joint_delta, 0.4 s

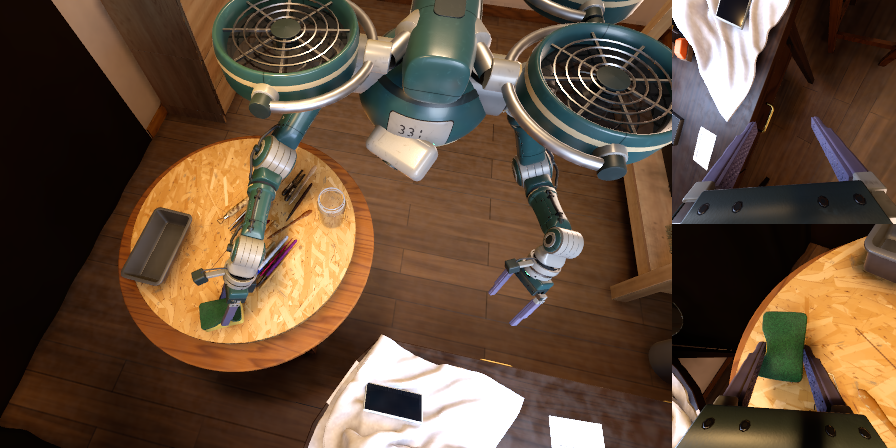R joints 49 27 -33 54 18 -72 -105, 513 -357 28, 39 -33 -86, -86 -47 -21, 52. L joints -3 25 16 105 38 -83 110, 346 313 -13, 43 -15 -89, -83 -47 -32, 80. Torso joints 641. Camera 631 -58 882, -42 -9 -90, -22 98 0

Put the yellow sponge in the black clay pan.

R500500500496502500499498
